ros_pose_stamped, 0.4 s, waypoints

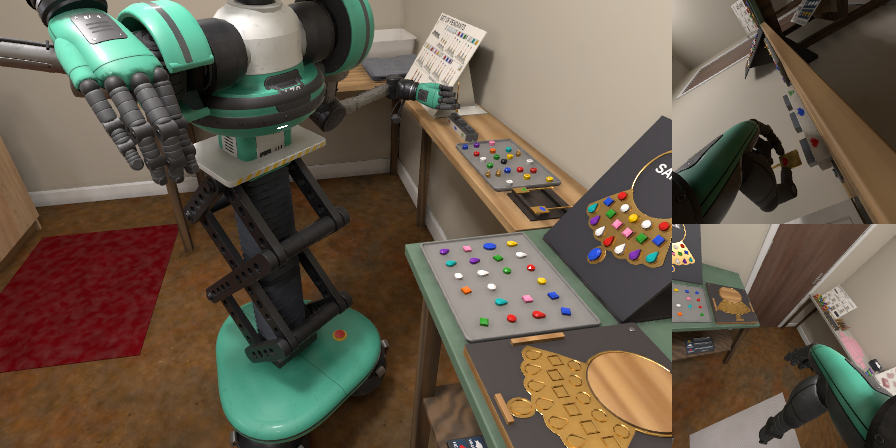R 342 -377 1155, 0 0 -100, 100 0 0, 96, tips 15 -12 123, 21 106 124, 4 106 125, -13 107 122, -28 104 102. L 98 712 866, 62 76 -18, -78 62 -9, 10, tips 17 -29 107, 18 -63 108, 6 -44 65, -10 -42 57, -22 -41 52. Base. Camera 780 -553 1334, -59 59 -55, 73 69 -4
right_pose: {position: {x: 0.3424, y: -0.3773, z: 1.1549}, orientation: {x: -0.707, y: -0.707, z: 0.000, w: 0.001}}
right_gripper: {position: 0.0960}
right_thumb: {thumb_x: 0.0149, thumb_y: -0.0120, thumb_z: 0.1231}
right_index: {index_x: 0.0211, index_y: 0.1056, index_z: 0.1242}
right_middle: {middle_x: 0.0040, middle_y: 0.1063, middle_z: 0.1253}
right_ring: {ring_x: -0.0125, ring_y: 0.1067, ring_z: 0.1216}
right_little: {little_x: -0.0282, little_y: 0.1044, little_z: 0.1022}
left_pose: {position: {x: 0.0983, y: 0.7116, z: 0.8662}, orientation: {x: -0.360, y: 0.679, z: 0.246, w: 0.590}}
left_gripper: {position: 0.0103}
left_thumb: {thumb_x: 0.0171, thumb_y: -0.0286, thumb_z: 0.1067}
left_index: {index_x: 0.0178, index_y: -0.0634, index_z: 0.1082}
left_middle: {middle_x: 0.0064, middle_y: -0.0444, middle_z: 0.0646}
left_ring: {ring_x: -0.0103, ring_y: -0.0424, ring_z: 0.0572}
left_little: {little_x: -0.0218, little_y: -0.0414, little_z: 0.0518}
base: {forward: 0.0000, left: 0.0000, turn_left: 0.000}

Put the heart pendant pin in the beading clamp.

right_pose: {position: {x: 0.3425, y: -0.3775, z: 1.1549}, orientation: {x: -0.707, y: -0.707, z: 0.000, w: 0.002}}
left_pose: {position: {x: 0.0987, y: 0.7115, z: 0.8581}, orientation: {x: -0.359, y: 0.682, z: 0.248, w: 0.587}}
left_gripper: {position: 0.0000}
left_thumb: {thumb_x: 0.0159, thumb_y: -0.0306, thumb_z: 0.1049}
left_index: {index_x: 0.0186, index_y: -0.0584, index_z: 0.1059}
left_middle: {middle_x: 0.0064, middle_y: -0.0446, middle_z: 0.0652}
left_ring: {ring_x: -0.0106, ring_y: -0.0419, ring_z: 0.0570}
left_little: {little_x: -0.0212, little_y: -0.0406, little_z: 0.0524}
base: {forward: 0.0002, left: 0.0000, turn_left: 0.000}
